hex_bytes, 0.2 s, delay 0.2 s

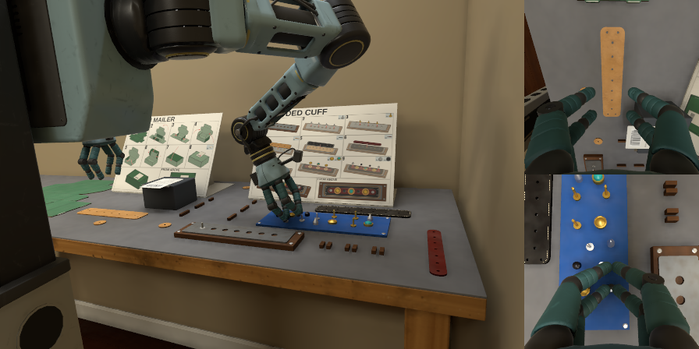R 52 260 801, 39 91 -17, -40 0 -92, 0, tips 19 -7 131, 19 8 131, -19 9 131, -19 -10 131. L -463 168 987, 1 100 0, 40 0 92, 43, tips 19 29 131, 19 -29 131, -19 -29 131, -19 30 131. Base. Camera 293, -1 20 98, 100 6 0

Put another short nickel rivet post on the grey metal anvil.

82C82673D800800800FFF80080F7EB8007EA7F18007E07EC8008237EC8008008008008008009D8800800800800800800800800800800800800800800800
